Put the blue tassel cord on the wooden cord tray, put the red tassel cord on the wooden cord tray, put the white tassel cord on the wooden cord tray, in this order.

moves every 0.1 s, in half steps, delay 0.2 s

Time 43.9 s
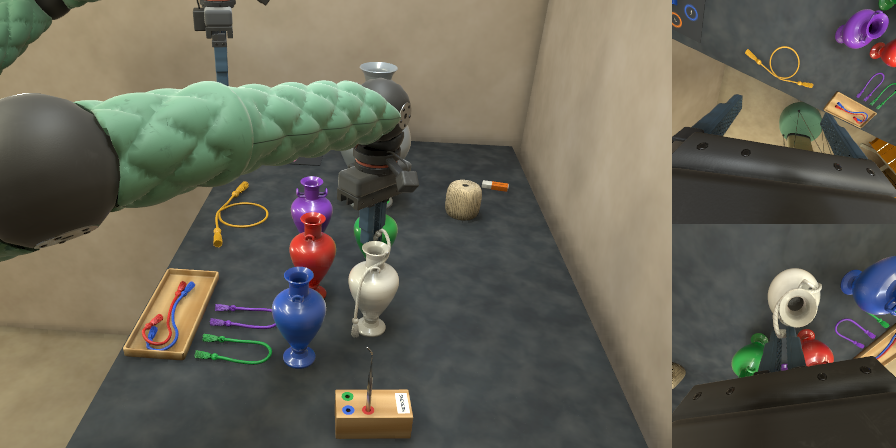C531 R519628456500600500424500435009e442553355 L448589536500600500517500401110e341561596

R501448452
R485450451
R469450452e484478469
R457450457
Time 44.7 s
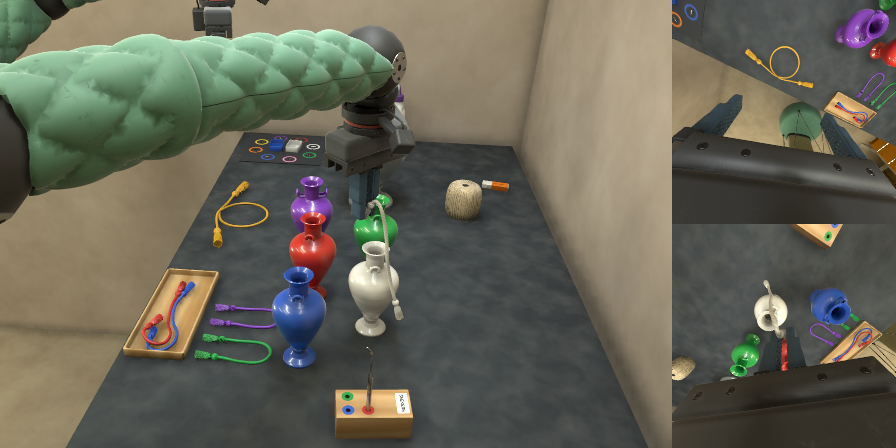C531 R512607440501600500424500434009e435543339 L448588536500600500517500401110e340561596

R456426503e481470511
R455428511e485474517
R453436519e489478521
R450444523
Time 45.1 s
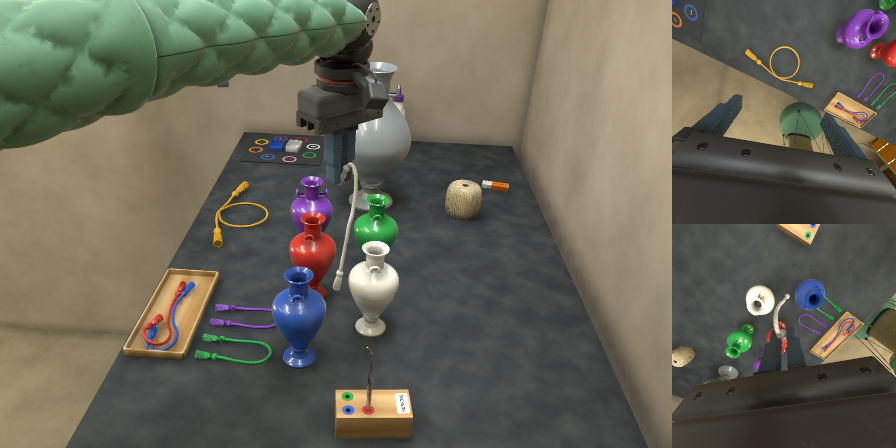C531 R503593440500600500425500434009e429535336 L448588536500600500517500401110e341561596

R442462528500502500500
R434478532
R425500537500502500500
R417516543500502500500e494490526
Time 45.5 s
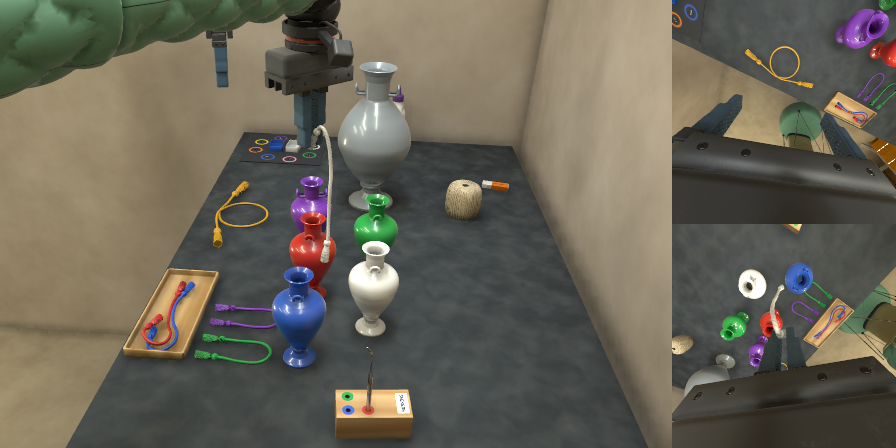C531 R490583446500600500424500435009e423527338 L448589536500600500517500401110e341561596

R411530548500502500500e494490530
R413536547e498492530
R413544545502504502500e504496530
R413546545e504498534
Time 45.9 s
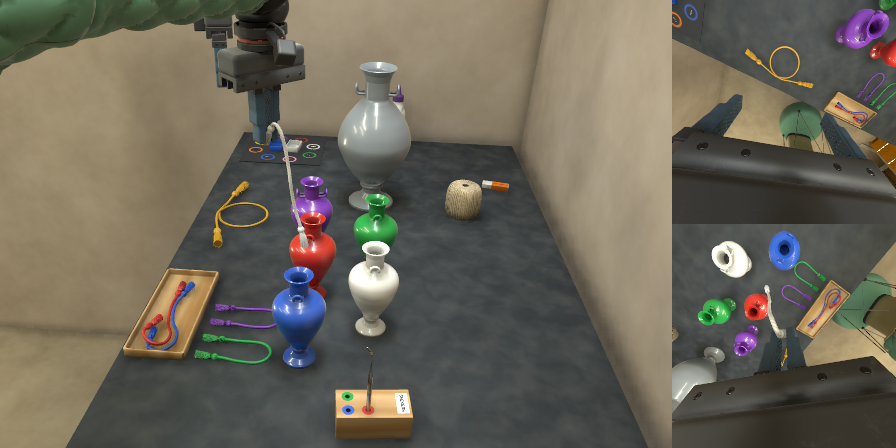C531 R475588455501600499423500436009e421524340 L448588536500600500517500401110e341561596

R413548545e504500538
R413548547500502500500
R413548547
R415546543500502500500
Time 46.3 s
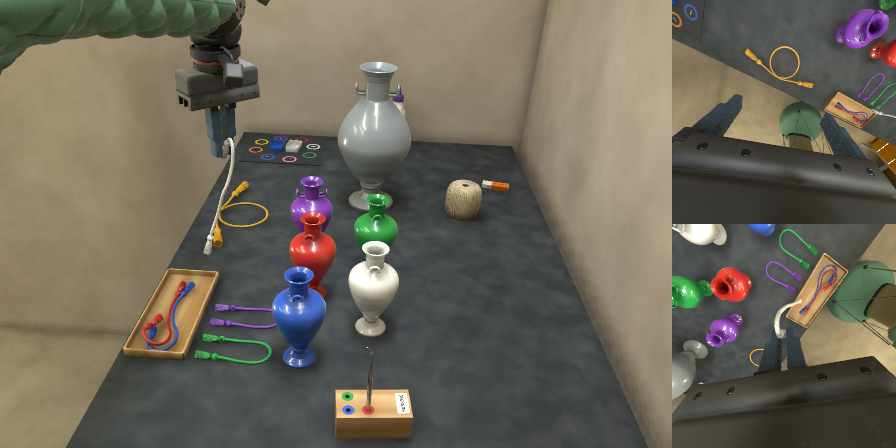C531 R455599467500600500422500438009e419521347 L448589536500600500517500401110e341561596

R421542539502502500500e503498550
R430536536502502500500e501498550
R442528528e503502544
R452524523500502502500e506506538
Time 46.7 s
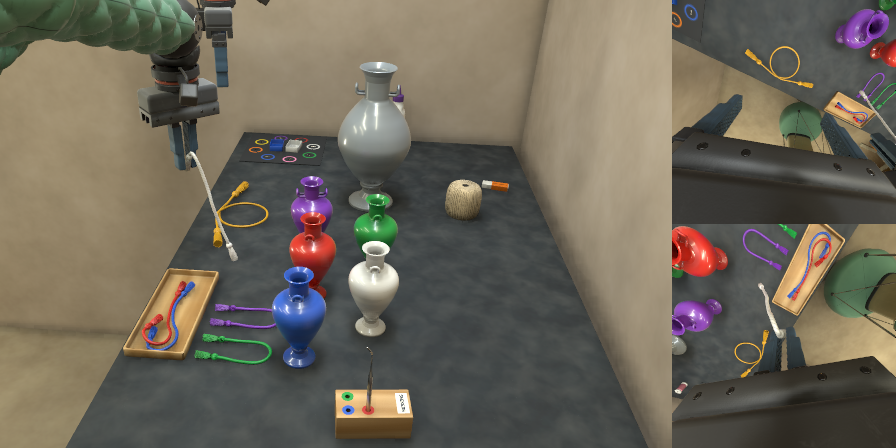C531 R441608475501600500421500439009e418520353 L448588536500600500517500401110e341561596

R465518516
R475512510
R488504503
R494500500
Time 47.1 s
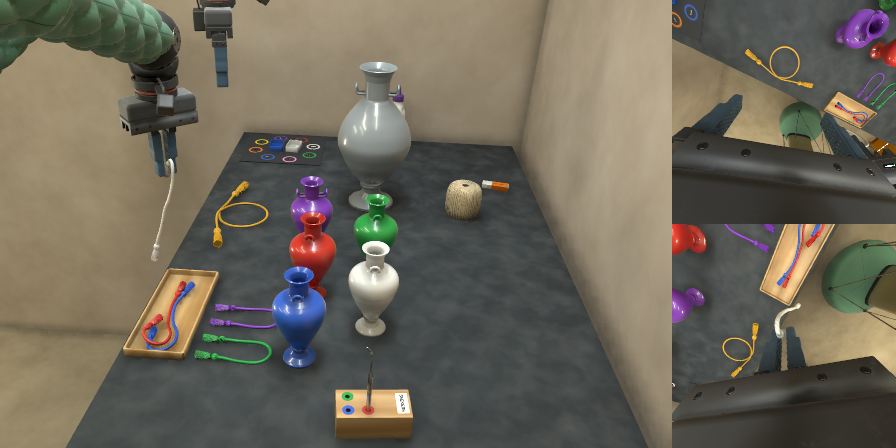C531 R432613480500600499420499440009e417518360 L448589536500600500517500401110e341561596

hold
hold
hold
hold
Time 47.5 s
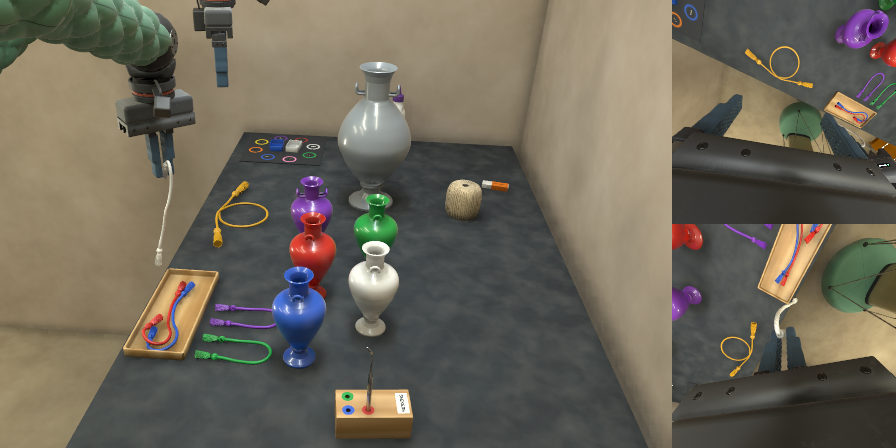C531 R431614480500600500420499440009e417518360 L448588536500600500517500401110e341561596

hold
hold
R499508486
R498522470
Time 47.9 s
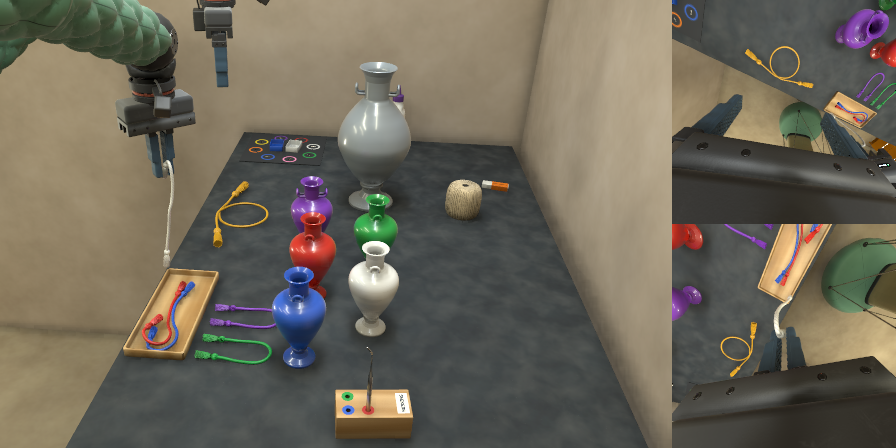C531 R431614480500600499420499440009e417518360 L448588536500600500517500401110e341561596

R499540452
R500550440e516516469
R498558436
R498558436
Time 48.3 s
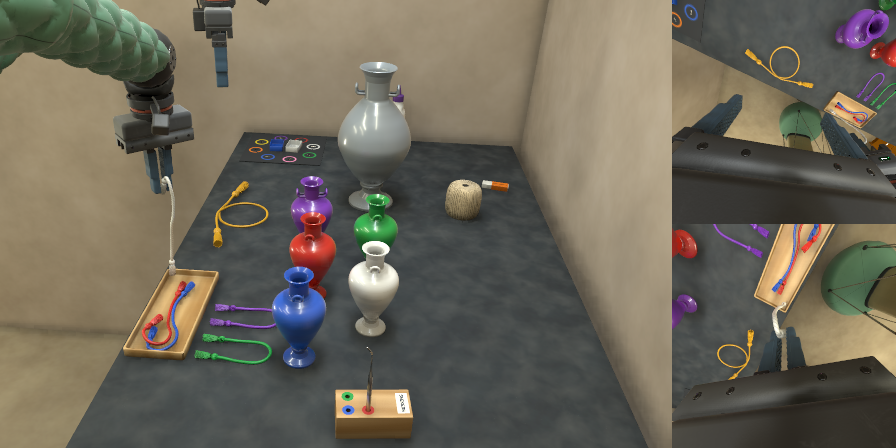C531 R431622472500600500420500440009e419520354 L448588536500600500517500401110e341561596

R498560440
R500560444e518522477
R499562448
R501560452
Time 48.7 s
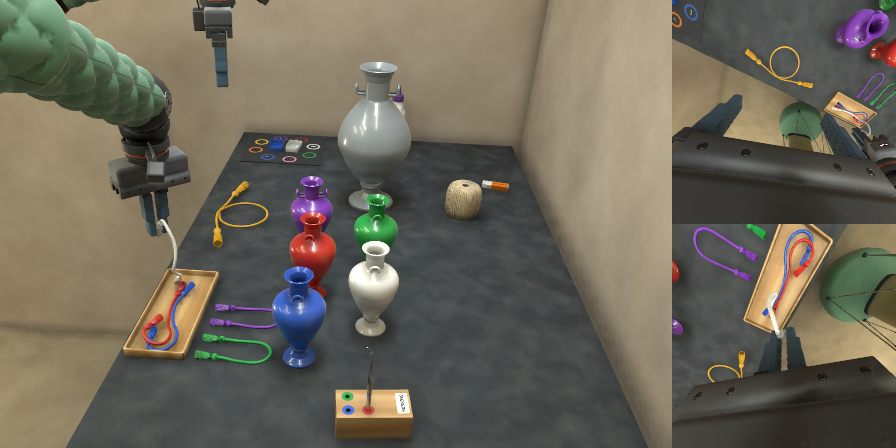C531 R431635459500600500420500440009e421523347 L448589536500600500517500401110e341561596

R501562454
R499562454e521526489
R501562452e519524491
R501558454
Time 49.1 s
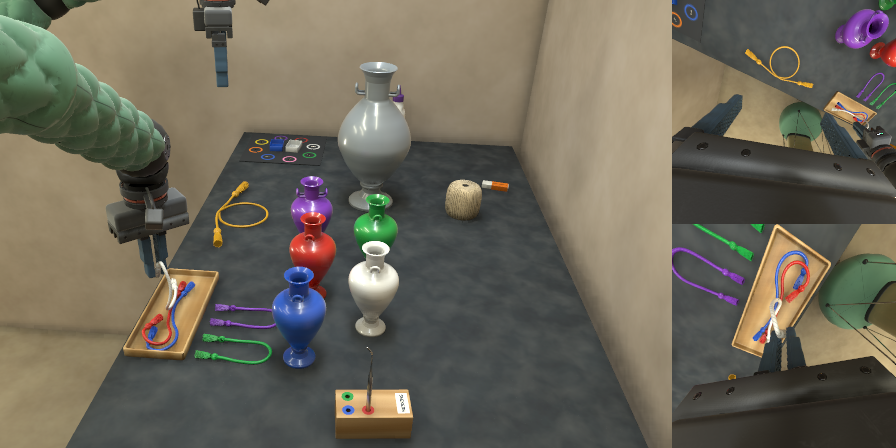C531 R432648450500600500420499440009e424527342 L448589536500600500517500401110e341561596

R500548462
R500536472
R499518484
hold
